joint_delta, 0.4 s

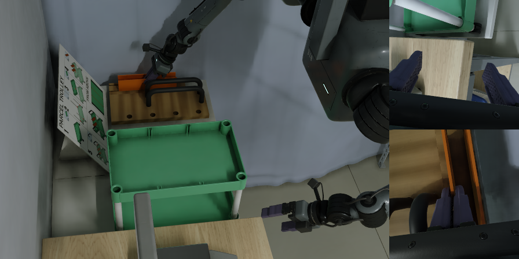R joints 51 57 -121 51 7 7 -72, 479 -599 45, 52 -1 -85, -1 -100 0, 7. L joints -65 -1 11 130 -33 -16 99, 190 191 186, 66 -36 -66, -69 8 -72, 94. Torso joints 588. Base. Camera 647 996 1519, -16 -66 -74, -98 17 6

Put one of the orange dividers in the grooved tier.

R635629492693403453432493 L500500500500500500501500 B500500500
